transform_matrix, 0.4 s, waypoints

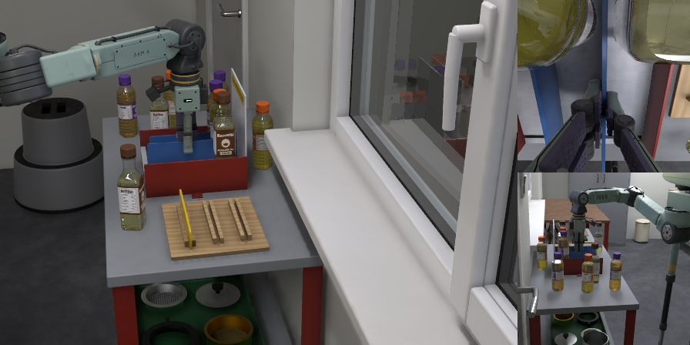R 616 -252 90, -1 0 -100, -25 -97 0, 3. Base. Camera 61 -1822 816, 38 82 -43, 91 -42 0
matrix: 0.968 -0.250 -0.008 0.616 -0.250 -0.968 0.003 -0.252 -0.008 -0.001 -1.000 0.090; gripper: 0.003
base: 0.000 0.000 0.000

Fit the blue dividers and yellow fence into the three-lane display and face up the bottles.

matrix: 0.968 -0.251 -0.001 0.619 -0.251 -0.968 0.000 -0.253 -0.001 0.000 -1.000 0.091; gripper: 0.001
